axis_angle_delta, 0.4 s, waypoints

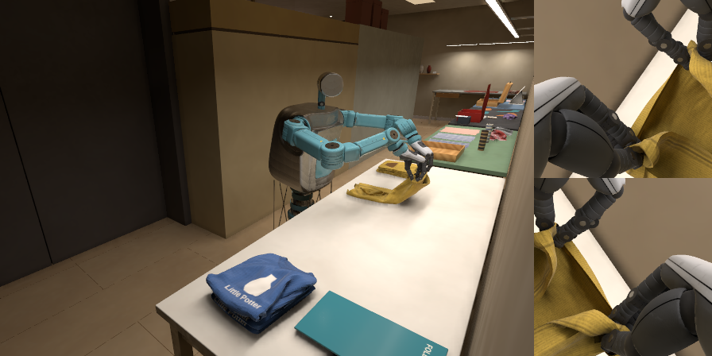R 616 -54 949, 14 6 -99, 91 39 15, 1, tips 15 33 124, 22 48 125, 3 50 126. L 616 70 949, 14 -6 -99, -91 39 -15, 0, tips 14 -39 124, 22 -49 125, 8 -49 125. Base. Camera 914 -1439 1413, -60 73 -34, 77 63 -1

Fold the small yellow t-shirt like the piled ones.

right position: -1.9 -0.1 1.3; rotation: 0.56 -0.81 0.16 1.0; gripper: 0.0; thumb: 0.4 3.4 -1.5; index: -0.4 -2.2 -1.2; middle: 0.2 -1.3 -0.7
left position: -1.9 -0.1 1.3; rotation: -0.35 -0.93 0.05 1.3; thumb: 0.5 -3.3 -1.6; index: -0.4 2.2 -1.2; middle: -0.2 1.1 -0.6
base: 0.0 0.0 0.0
